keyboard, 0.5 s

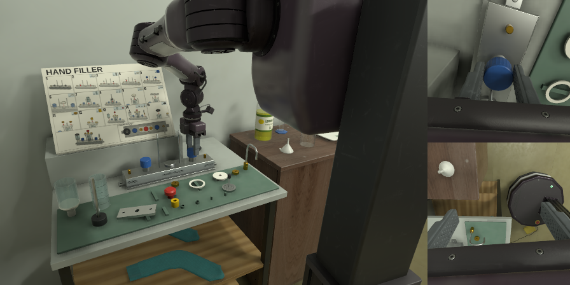R 429 169 1003, 0 100 -1, 55 -1 -84, 110. L -77 450 1000, 0 100 0, 60 0 -80, 37. Camera 531, 0 39 92, 100 -1 0

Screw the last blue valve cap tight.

L> d1 s5 e58 x6
